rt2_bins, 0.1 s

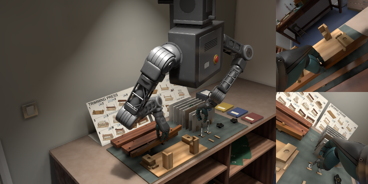R 59 -240 136, 0 0 -100, 94 -35 0, 24, tips 15 27 125, 23 66 125, 6 67 125, -10 40 66. L 207 34 99, 24 -7 -97, 93 -26 25, 12, tips 15 -35 126, 21 -63 127, 2 -62 126, -10 -40 66. Base. Camera -661 1316 1059, 57 -72 -39, -80 -60 -6

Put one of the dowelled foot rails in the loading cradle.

0 128 128 128 128 128 128 191 128 128 128 128 128 128 128 128 128 128 128 128 111 130 131 130 128 128 255 128 128 128 128 128 128 128 128 128 128 128 128 128 128 128
